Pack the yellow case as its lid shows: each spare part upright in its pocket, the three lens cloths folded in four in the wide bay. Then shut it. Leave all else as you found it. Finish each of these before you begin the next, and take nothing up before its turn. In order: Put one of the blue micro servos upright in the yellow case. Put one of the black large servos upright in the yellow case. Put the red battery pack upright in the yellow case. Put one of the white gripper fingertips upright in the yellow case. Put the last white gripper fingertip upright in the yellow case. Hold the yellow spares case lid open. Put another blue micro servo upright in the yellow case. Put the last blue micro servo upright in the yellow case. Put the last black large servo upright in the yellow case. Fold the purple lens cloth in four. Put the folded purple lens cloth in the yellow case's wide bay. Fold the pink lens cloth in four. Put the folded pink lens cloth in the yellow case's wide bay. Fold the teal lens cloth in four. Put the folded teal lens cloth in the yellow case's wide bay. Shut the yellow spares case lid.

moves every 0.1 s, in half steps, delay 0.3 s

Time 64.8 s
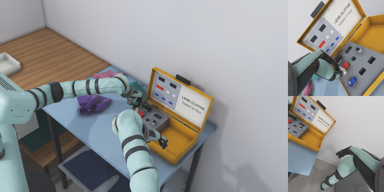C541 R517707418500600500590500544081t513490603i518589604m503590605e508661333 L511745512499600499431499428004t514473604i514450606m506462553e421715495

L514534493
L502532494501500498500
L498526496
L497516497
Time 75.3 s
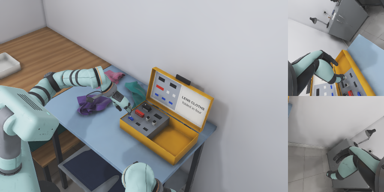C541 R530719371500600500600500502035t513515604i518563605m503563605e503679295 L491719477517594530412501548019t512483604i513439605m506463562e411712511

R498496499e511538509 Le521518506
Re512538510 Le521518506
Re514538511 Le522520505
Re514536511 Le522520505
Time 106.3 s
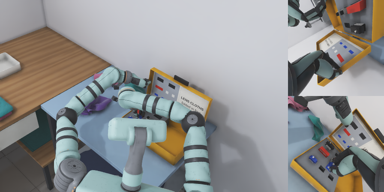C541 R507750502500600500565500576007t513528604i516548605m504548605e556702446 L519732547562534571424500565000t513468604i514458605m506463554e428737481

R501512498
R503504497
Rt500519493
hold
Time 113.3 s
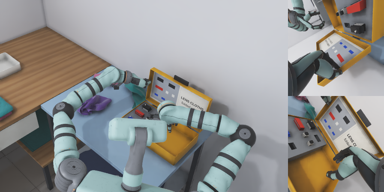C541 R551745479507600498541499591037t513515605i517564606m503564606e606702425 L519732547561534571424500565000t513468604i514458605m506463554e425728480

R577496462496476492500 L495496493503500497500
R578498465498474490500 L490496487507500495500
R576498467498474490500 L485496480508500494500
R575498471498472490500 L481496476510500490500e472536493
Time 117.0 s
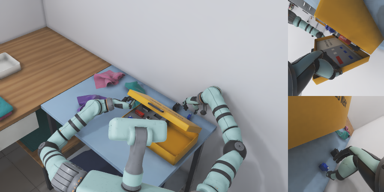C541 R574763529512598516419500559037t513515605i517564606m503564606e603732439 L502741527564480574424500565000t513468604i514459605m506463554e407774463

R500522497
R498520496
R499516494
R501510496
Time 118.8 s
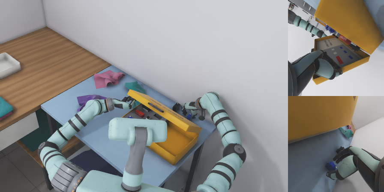C541 R573771529512598517419500558031t513517605i517560606m503561606e604737439 L502741527564480574424500565000t513468604i514459605m506463554e407774463

Rt500505500i500494500m500494500
Rt500504500i500493500m500494500
Rt500505500i500493500m500494500
Rt500505500i500493500m500494500
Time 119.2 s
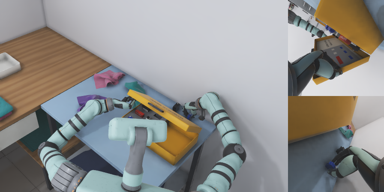C541 R573771529512598517419500558017t513524605i517553606m503554606e604737439 L502741527564480574424500565000t513468604i514459605m505462553e407774463

Rt500503500i500494500m500494500
Rt500505498i500495498m500498498
Rt501513495i500491496m500497497
Rt502521492i499488494m500495496
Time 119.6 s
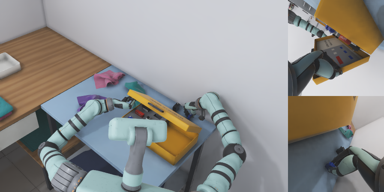C541 R573770529512598517419500558009t513526605i518547607m503547607e604737439 L502741527564480574424500565000t513468604i514459605m505462553e407774463

Rt502522492i499486494m501494497
hold
hold
Rm500493497
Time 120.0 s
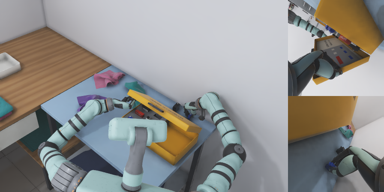C541 R573771529512598517419500558007t513527604i519546606m504548605e604737439 L502741527564480574424500565000t513468604i514459605m505462553e407774463

hold
hold
R500486497t504521492
R501476496
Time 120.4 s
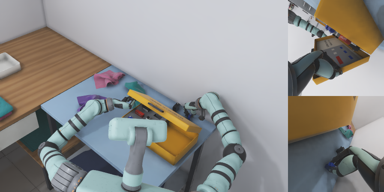C541 R573771529512598517419500558007t512527604i520545606m504548605e604737439 L502741527564480574424500565000t513468604i514459605m505462553e407774463

R499468494
R501462493503502500500
R510464482502506501500
R523470469500510500500
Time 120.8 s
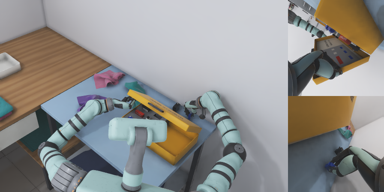C541 R573767528512598517419500558007t513527604i520545606m504548605e603735439 L502741527564480574424500565000t513468604i514459605m505462553e407774463

R538476454500516500500
R548482441500522500500e554484446
R552486437500524500500
R552488437499524502500t505521492i496486494
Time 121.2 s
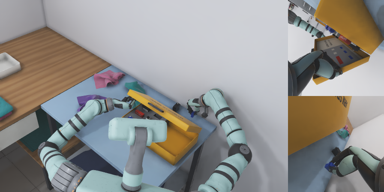C541 R578761522514598517424500565007t513527604i520545606m504548605e611732432 L502741527564480574424500565000t513468604i514459605m505462553e407774463

R550488435499524502500
R552486437499524502500 L500494497
R552486437497524500500m500496498 L503490500499500502500
R552486437497524500500t500520492i503485493 L506486505495500503500
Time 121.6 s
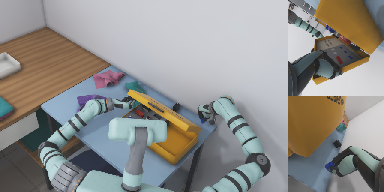C541 R590759509517598515437499578006t515528604i514547606m504546605e622728417 L502741527564480574424500565000t513468604i514459605m505462553e407774463

R552486437500526500500 L509482508491500508500t500481492
R550488435500526500500 L513476513488500511500
R538486438497524500500 L519474518486500514500
R523482441497524500500t498519492i502483493m500497499 L521472522483500514500
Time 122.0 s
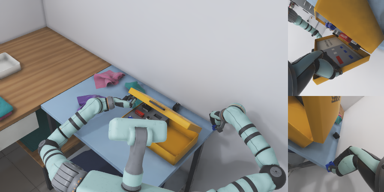C541 R602756495519598511453499588005t516528604i514548606m504545604e629724402 L503739529564484575424500565000t513468604i514459605m505462553e407769465

R501480442500524500500 L524474525482500516500
R479478441500524500500 L525476526482498516500
R460474444499524502500 L526480529482498516500
R449472445499524502500 L526482529482500516500
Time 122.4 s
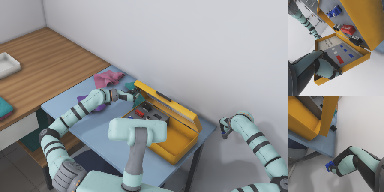C541 R607753482521598507470499595006t515528604i517548606m503547605e631719388 L508735534566501576424500566000t513468604i514459605m505462553e410756472

R442472447497524500500 L526486529482500516500e547450525
R441472452497526500500 L526490529483500517500
R438476465500526500500i499485493m500494497 L524492525486498514500
R433482481500526500500 L518494520488498511500
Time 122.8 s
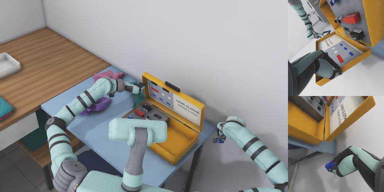C541 R595747469521598503491499600007t513528604i517547606m503548606e631716384 L514732542564521574424500565000t513468604i514459605m505462553e418745478

R428488500497526500500e480482584 L513496513491500508500
R426492514497526500500 L508496509493500505500
R423494522500526500500 L505496504
R422496526500526500500
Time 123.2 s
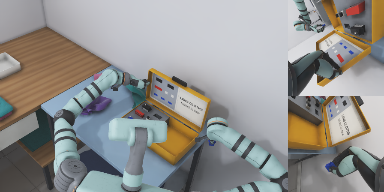C541 R583745466521598499509499600006t513528604i516547606m503547605e628713395 L518732546562532572424500565000t513468604i514459605m505462553e426738481

R422496529500524500500 L498496496502498501500
R423496530502524501500
R423496530502522501500
R423498530502520501500
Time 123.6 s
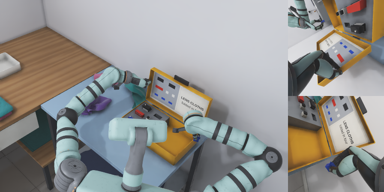C541 R566745472521598494528500596006t513528604i516547606m503547605e616705416 L519732547561534572424500565000t513468604i514459605m505462553e428737481

R426498530502518501500
R428498531502516501500
R427498533502516501500
R427498533500514500500e418498544
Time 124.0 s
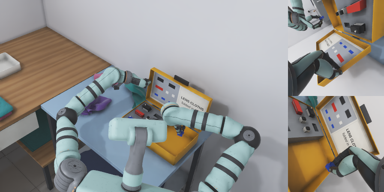C541 R547745480519598490545500589006t513528604i516547606m503547605e598697430 L519732547561534572424500565000t513468604i514459605m505462553e428737481

R427498533502514501500e416504540
R427498533502516501500e411504533
R428498531502516501500e412510529
R432502529502514501500
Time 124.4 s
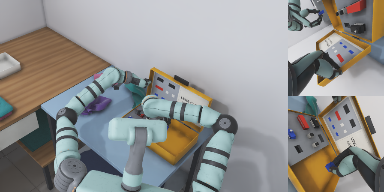C541 R531745488518598488556500583006t513528604i516547606m503547605e579694438 L519732547561534572424500565000t513468604i514459605m505462553e428737481

R447512524502510501500
R466522513502508501500
R485530506
R497534500
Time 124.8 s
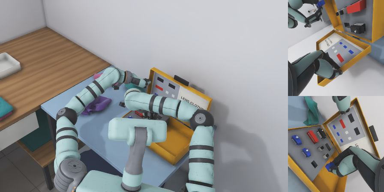C541 R518746493517597486564500577006t513528604i516547606m503547605e560696443 L519732547561534572424500565000t513468604i514458605m505462553e428737481

R501528498
R500520497t500519493 Lt502482492
hold
hold
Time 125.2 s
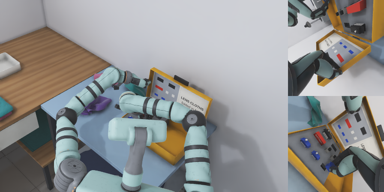C541 R516754495517598486565500576006t513528604i516547606m503547605e558700445 L519732547561534572424500565000t513468604i514458605m505462553e428737481

hold
hold
R503498497
hold
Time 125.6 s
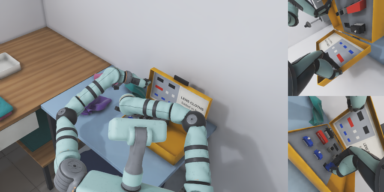C541 R516755495517598486565500576007t511528604i516546605m503547605e558700445 L519732547561534572424500565000t513468604i514458605m505462553e428737481

hold
R501496498t502520493
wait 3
R501500498503502500500
R500500500506502499500
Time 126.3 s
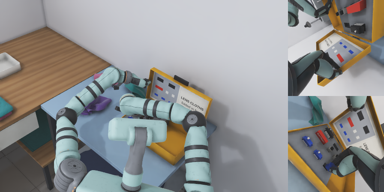C541 R516755495517598486565500576007t511528604i516546605m503547605e558700445 L519732547561534572424500565000t513468604i514458605m505462553e428737481

R497500500506502499500
R497500500504504501500
R500502500503502500500
R501502498
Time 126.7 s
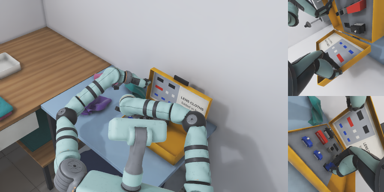C541 R516756495517598488566498575007t511528604i516546605m503547605e557700445 L519732547561534572424500565000t513468604i514458605m505462553e428737481

R500502497
R500504497
R503506497t503521492
R503506497
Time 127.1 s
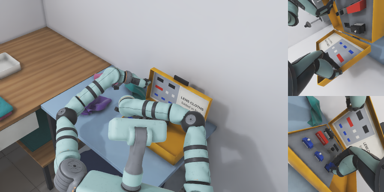C541 R516757496517598490567496575007t511528604i516546605m503547605e557701445 L519732547561534572424500565000t513468604i514458605m505462553e428737481

R500504497
R500504497
R501504498
hold
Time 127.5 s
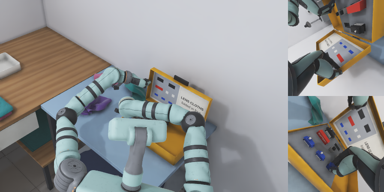C541 R516759496517598490567497575007t512528604i516546605m503547605e557702446 L519732547561534572424500565000t513468604i514458605m505462553e428737481

hold
R501498496
hold
hold
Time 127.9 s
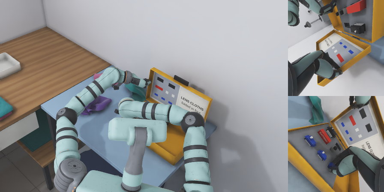C541 R516760496517598490566496575007t512528604i516546605m503547605e557702446 L519732547561534572424500565000t513468604i514458605m505462553e428737481

Rt502516494i501488495m500496498
Rt501505499i501496499m500499500
Rt500499500i500501500m500501500
Rt500499500i499501500m500501500
Rt500499500i499502500m500502500
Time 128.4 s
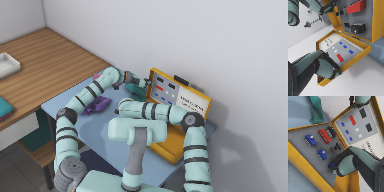C541 R516760495517598490566496575007t512527604i517547605m503548605e557702446 L519732547561534572424500565000t513468604i514458605m505462553e428737481

Rt500498500i499502500m500502500
Rt500495500i499507500m500506500
Rt501495500i501507500m500507500
Rt501498500
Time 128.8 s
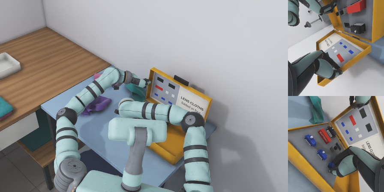C541 R516760495517598490567496575012t512525605i516549606m503550606e557702446 L519732547561534572424500565000t513468604i514458605m505462553e428737481

Ri502503500m501503500
hold
hold
hold
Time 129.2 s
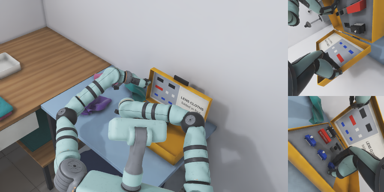C541 R516760495517598490567496575023t512521605i517557606m503557606e557702446 L519732547561534572424500565000t513468604i514458605m505462553e428737481

hold
R501486498t500496500i500504500m500504500
R501476498t500490500i500510500m500510500e500504503
R500464497t500490500i500510500m500510500
R501456496
R508450494 L500496497
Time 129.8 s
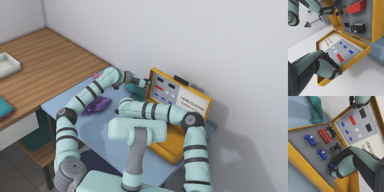C541 R516759496517598490567497575027t512520605i518559606m504559606e557702446 L519732547561534572424500565000t513468604i514458605m505462553e428737481

R519448490500496500500
R538460479500490503500
R559474469500486503500
R574486463500484503500e599504483
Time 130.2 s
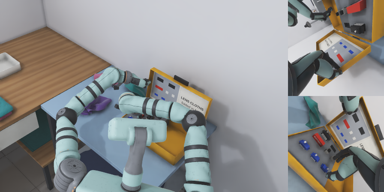C541 R517748495517598490566497575044t512511605i518567606m504568606e559696443 L519732547561534572424500565000t513468604i514458605m505462553e428737481

R581494458499482502500e609514478
R584498458497482503500e607518471
R582496456497482503500e604524464
R582496456499480502500
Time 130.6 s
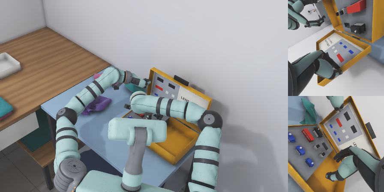C541 R530745488516598492557497582044t512511605i518568606m504568606e580695438 L519732547561534572424500565000t513468604i514458605m505462553e428737481

R583496459499480502500
R583496459497480500500
R583498459497480497500
R581498461497476495500
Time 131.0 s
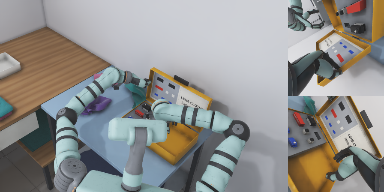C541 R551745479514599495542499591044t512511605i518568606m504568606e602700427 L519732547561534572424500565000t513468604i514458605m505462553e428737481

R583496462496474492500
R583498462496472489500 L495496493501500498500t503482492
R580498465497472487500 L492496488503500497500
R577500475497470487500 L487496484507500495500
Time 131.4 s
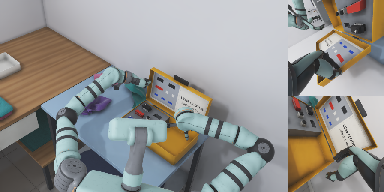C541 R567745471517598496527499596044t512511605i518568606m504568606e620707411 L519732547561534572424500565000t513468604i514458605m505462553e428737481

R571502489498470490500 L482496480509500492500
R565508509498468493500 L479498475510500490500
R558512530499466494500 L476500470512502489500
R551516545500466497500 L471504466515502489500
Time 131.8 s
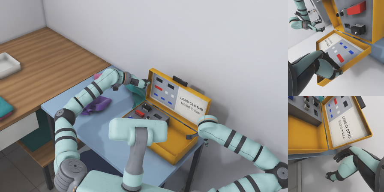C541 R585745466526597499505499600044t512511605i518568606m504568606e629713392 L517732545562529573424500565000t513468604i514459605m505462553e423740480

R549520553501466498500 L468508463516500487500
R548520558501466498500 L468514463516500487500e458542476
R544520557501466498500 L468518463517502486500e463548472
R530518558502466501500 L469522465517502486500
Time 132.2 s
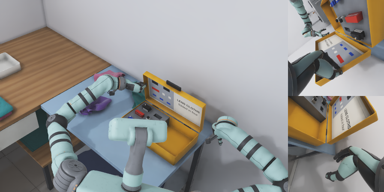C541 R598749474528596505480501598044t512511605i518568606m504568606e631717387 L511733539564517575424500565000t514469604i514459605m505462553e413747475

R515514561502470501500 L473524467514500486500
R488510562501474498500 L477524471514500486500
R464506563501478498500 L481522476513500487500
R447504565501482498500 L485520480510502490500
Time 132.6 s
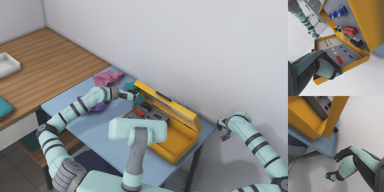C541 R607754489525596513453500588044t512511605i518568606m504568606e631722394 L504738530565499576424500565000t514468604i514459605m505462553e404758468

R438502563501484498500 L487516484509502495500
R432502564500484500500 L490512487507500495500
R434502565502482501500 L492506491504498495500
R434500565503482500500 L495502493503500497500
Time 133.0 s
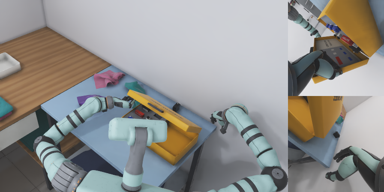C541 R599756502524596516442500581044t512511605i518568606m504568606e626726410 L501742527565488575424500565000t514469604i514459605m505462553e403769463

R434500562501484498500
R432500564501484498500
R432502564500484500500
R432502564502484501500
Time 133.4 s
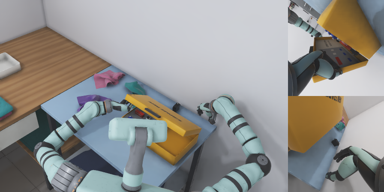C541 R586757517521596519432500573044t512511605i518568606m504568606e616729427 L500744525564484575424500565000t514468604i514459605m505462553e403773461

R434500562503484500500
R438502553501486498500
R445504545501490498500 Lt501482492
R452506536
